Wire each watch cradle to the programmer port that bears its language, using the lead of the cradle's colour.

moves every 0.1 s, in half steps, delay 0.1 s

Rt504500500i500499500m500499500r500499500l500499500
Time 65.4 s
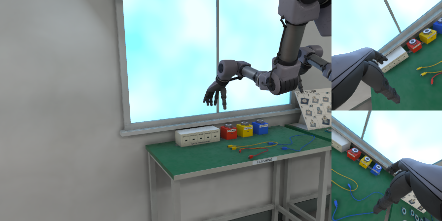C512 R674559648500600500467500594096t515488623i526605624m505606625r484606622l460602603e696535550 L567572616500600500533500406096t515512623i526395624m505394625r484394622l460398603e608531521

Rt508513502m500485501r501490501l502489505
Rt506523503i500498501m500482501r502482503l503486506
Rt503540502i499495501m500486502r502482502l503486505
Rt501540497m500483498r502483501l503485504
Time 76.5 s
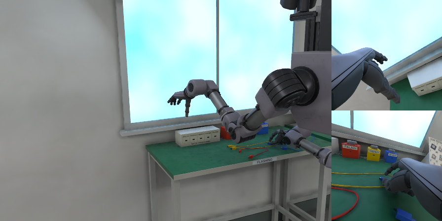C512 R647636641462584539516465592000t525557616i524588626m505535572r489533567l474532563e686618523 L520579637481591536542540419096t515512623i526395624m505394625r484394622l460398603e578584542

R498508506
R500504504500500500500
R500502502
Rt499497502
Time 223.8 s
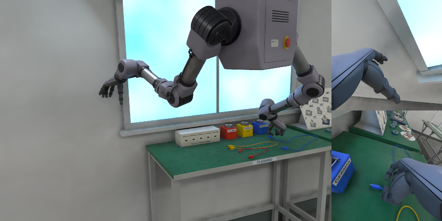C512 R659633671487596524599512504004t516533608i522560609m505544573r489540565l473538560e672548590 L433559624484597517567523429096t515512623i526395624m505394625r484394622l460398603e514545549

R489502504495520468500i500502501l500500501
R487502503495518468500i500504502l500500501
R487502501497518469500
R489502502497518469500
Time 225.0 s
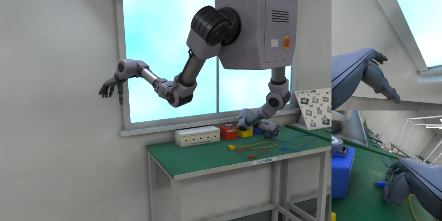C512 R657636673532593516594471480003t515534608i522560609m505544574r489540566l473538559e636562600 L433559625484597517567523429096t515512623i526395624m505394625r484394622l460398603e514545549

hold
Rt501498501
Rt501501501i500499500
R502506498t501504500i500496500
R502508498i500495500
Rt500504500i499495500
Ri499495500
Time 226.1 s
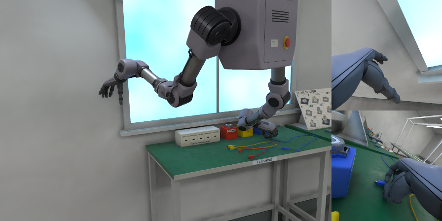C512 R657636673532593516594471480000t515538608i522554609m505544574r489540565l473538559e636562601 L433559625484597517567523429096t515512623i526395624m505394625r484394622l460398603e514545549

Rt501507497r500501498l500501498
R503504497i499494497m500500498
R503500497t501508496i499493496r500501499
R503492497t501509496r500500499l500500499
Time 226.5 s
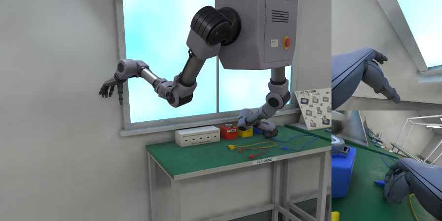C512 R657636673532593516594471480000t515538608i522554609m505544570r489541563l473538557e636562601 L433559625484597517567523429096t515512623i526395624m505394625r484394622l460398603e514545549

R503484497i499492495m500500499
R500476500t502510496i499491495m500500498r500500498l500500498
R500474500t502510495i499490494m500500497r500500497l500500498
R500476500t502511494m500500497l500501498
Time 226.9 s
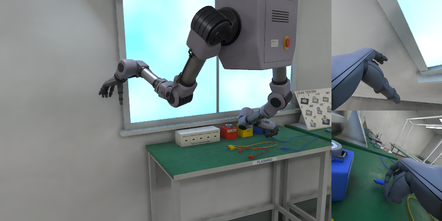C512 R657634673533593516593471480000t515539608i521554609m505544569r489541561l473538555e638562600 L433559625484597517567523429096t515512623i526395624m505394625r484394622l460398603e514545549

R502482500i499489494m500500497r500501497l500501498
Ri499489493m500500497l500501498
R500496500
Rt502512494m500501498r500501498l500501498
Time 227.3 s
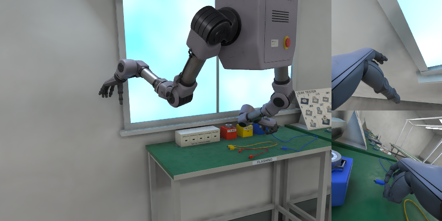C512 R657630673533593516594471480000t515539608i521553610m505544565r488542558l472539553e641561599 L433559625484597517567523429096t515512623i526395624m505394625r484394622l460398603e514545549

hold
hold
Lm500507500r500502500
Lm500533494r502520501l502508504
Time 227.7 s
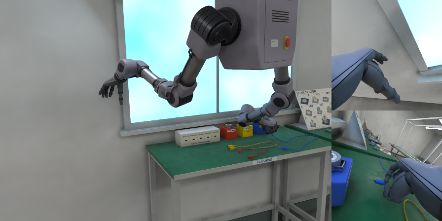C512 R657630673533593516593471480000t515539609i521553610m505545563r488543556l472540551e641561599 L433559625484597517567523429096t515512623i526395624m505394625r484394622l460398603e514545549

Lm500555473r504552487l508536505
Li500501500m500551457r505562457l512560485
Lm500528461r503541447l510553458
Lm500508478r500514460l505527455
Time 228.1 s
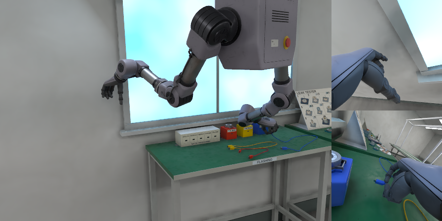C512 R657630673533593516593471480000t515539609i521553610m505545563r488543556l472540551e641561599 L433559625484597517567523429075t515512623i526395625m505448600r488447607l468437607e514545549

Lm500502492
Lm500500495r500500495l500499490
Lt500499500i499506501m500500496l500499496
R498496500497496497500 L504502501500504498500t500495501i499509501
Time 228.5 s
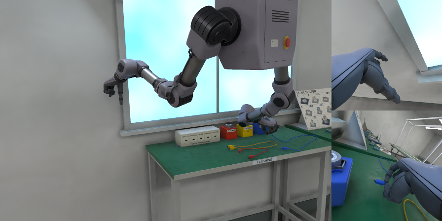C512 R657630673533593516593471480000t515539609i521553610m505545563r488543556l472540551e641561599 L433559625484597517567523429071t515512623i526396624m505457577r489460567l473463562e514545549

R498490500495490497500 L510504502498510498500t500492501i499511501
R495482497491482496500 L518506504499520496500t500490501i499511500
R495476495487474493500 L527508508499528494500t500490500i499511500
R494472492484470490500 L531508509500534492500t500489500i499511500
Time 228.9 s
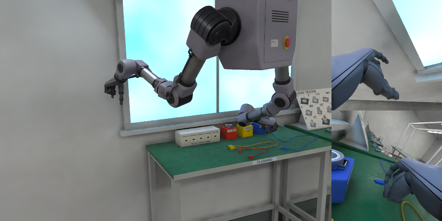C512 R657628673533593515594468487000t515539609i521553610m505545563r488543556l472540551e643561597 L435560625487598518562522425057t515504624i525408626m505456574r489460566l473463560e514545549

R492472492484468490500 L535504510500538492500t500489500i499510500
R491472494482466488500 L537500510503540495500t500489500i499510500
R494474492480466487500 L537498510505540497500t500489500i499511500
R494476492481468485500t503513493i499488492 L537496509505540497500t500489500i499511500
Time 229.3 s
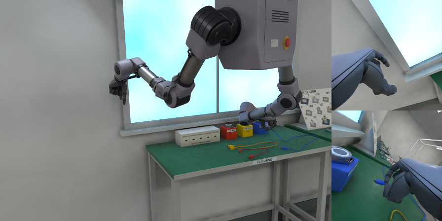C512 R655622671537592512591461513000t515539609i521553610m505545563r488543556l472540551e647561592 L443561627496598520541520411036t515491624i523422626m505456574r489460566l473463560e511545547

R491478494481468485500t502512493i499489493 L539492509507540497500t500491500i499510500
R489480493479468483500t503513492i499488492 L537488509508540500500t500492500i500505500
R491480494479470483500t502512493i499489493 L537486507510540500500t500491500i500503500
R491482494480470481500 L538484505512540503500t500497500i500506499l500500499
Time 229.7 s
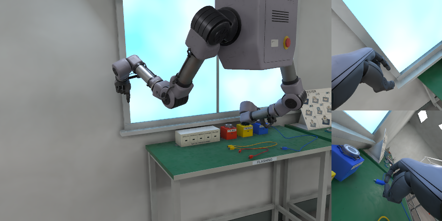C512 R654617669545589508581456539000t515539609i521553610m505545563r488543556l472540551e650561587 L451560629503597524515524404019t515479624i522434626m505456574r489460566l473463560e509546546

R491484494480472481500 L536484502512538503500t501485496i499518494m500500498r500500498l500500498
R492484492480472481500t503513493i499487492 L536482502514538503500t500499500i500499500m500501500r500500499l500500499
R492486492480472479500t503512493i499489493 L534480502514538503500t500499500i500498501m500500501
R491486494478472479500 L535478500516536504500t499504502i501490503m500500501r500500501l500500501
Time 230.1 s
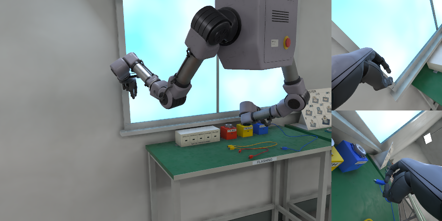C512 R652613668555583506564453561000t515539609i521553610m505545563r488543556l472540551e652561584 L459556630509595531487532406002t516468623i521445623m505457573r489460565l473463559e506546544

R492488492479474477500t503514492i499487491 L535476498517536506500
R491488494481474477500t502513493i499488493 L536476496517534506500
R492490492481474477500 L534476495519534506500
R492490492479476477500 L534476494519536506500
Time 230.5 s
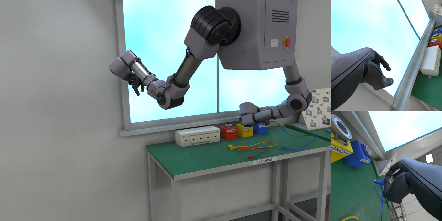C512 R651610666567574506542455579000t515539609i521553610m505545563r488543556l472540551e653561580 L467551630513591539462541417011t515472625i522436626m505457574r489460566l473463559e504546543

R492492492479476475500t503513493i499488492 L532474493521534507500
R489492493479476475500 L531472491521532507500
R492494492482478473500 L531474489521532507500
R492494492482478473500 L531474489523532507500
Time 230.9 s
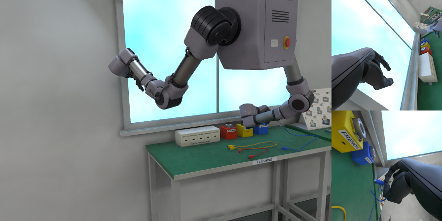C512 R649607665578562508520463591000t515539609i521553610m505545563r488543556l472540551e653561576 L474545629519586548442549435011t515472625i522435626m505457574r489460566l473463560e502546541

R494494492482478473500 L532472487523532507500
R492496492480478473500 L530472484525532508500
R492498492482480471500 L528474484525530508500
R492498490482480471500 L526474485523528507500
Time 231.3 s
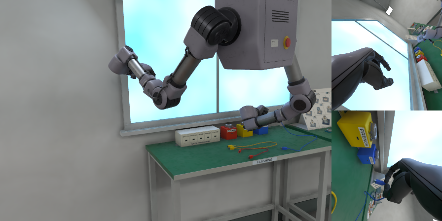C512 R648606663587547514499474597000t515539609i521553610m505545563r488543556l472540551e653561573 L481539627526578557426554459011t515472625i522435626m505457574r489460566l473463560e501545540

R494498490482480471500 L524476487521524505500
R495500493482480469500 L517482489516518504500
R495502493483480467500 L510490492510512502500
R495502493485482468500 L505496497
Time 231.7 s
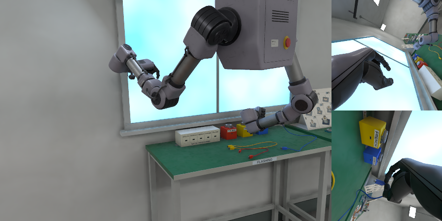C512 R647605662593529522480489597000t515539609i521553610m505545563r488543556l472540551e654561570 L486534624533570563419555481011t515472625i522435626m505457574r489460566l473463560e499545539

R497502495485484468500 L502500498502502500500
R498504498487484466500
R500504498488484464500
R501504496488484464500
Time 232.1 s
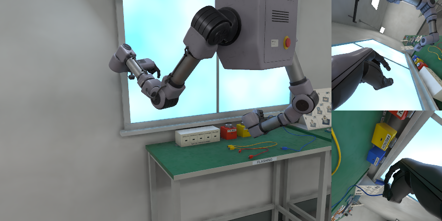C512 R646604661594509532468506595000t515539609i521553610m505545563r488543556l472540551e654561568 L487534624534569564418555485011t515472625i522435626m505457574r489460566l473463560e499545539

R501504496487484466500
R501504496487484466500
R503504497488482464500
R503504497488482464500
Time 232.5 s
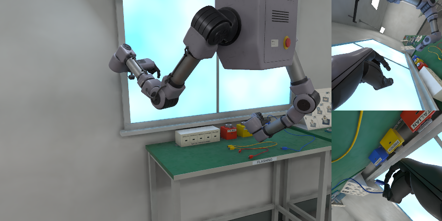C512 R646604661590489542461523589000t515539609i521553610m505545563r488543556l472540551e655561567 L486534624534569564418555485011t515472625i522435626m505457574r489460566l473463560e499545539

R502504498490484465500
R502502498489484467500
R503502497488484464500
R505504495488484464500
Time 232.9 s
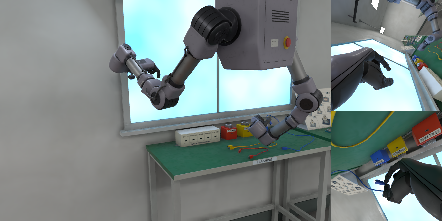C512 R646605661579471554459541581000t515539609i521553610m505545563r488543556l472540551e658559566 L486534624534569564418555484011t515472625i522435626m505457574r489460566l473463560e499545539

R503504497488484464500
R502502498488484464500
R504502499487484466500
R505502497487484466500
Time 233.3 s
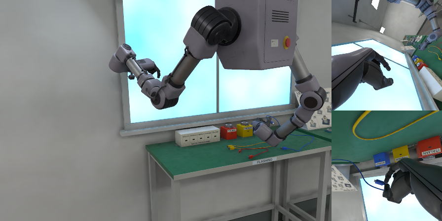C512 R646605661563458566463558572000t515539609i521553610m505545563r488543556l472540551e661557566 L486534624534569564418555484011t515472625i522435626m505457574r489460566l473463560e499545539

R505500497487484466500
R505500497488484464500
R505500497488484464500
R505500497488482464500
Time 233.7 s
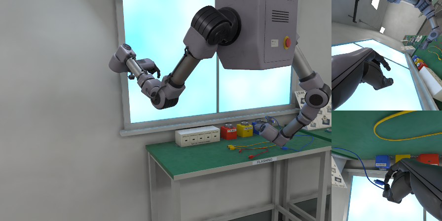C512 R646605660543451576471572563000t515539609i521553610m505545563r488543556l472540551e666554565 L486534624534569564418555484011t515472625i522435626m505457574r489460566l473463560e499545539

R504500499489482467500
R504500499490484465500
R504498499488484464500
R505498497488484464500
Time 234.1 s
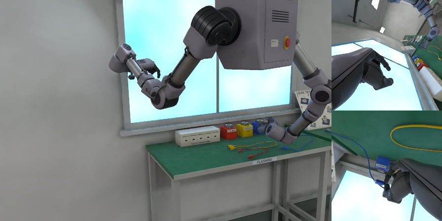C512 R646605660520450584484583553000t515539609i521553610m505545563r488543556l472540551e672550565 L487534624534569564418555485011t515472625i522435626m505457574r489460566l473463560e499545539

R507498497487484466500
R504498499489484467500
R502498498490484465500
R502498498492484463500
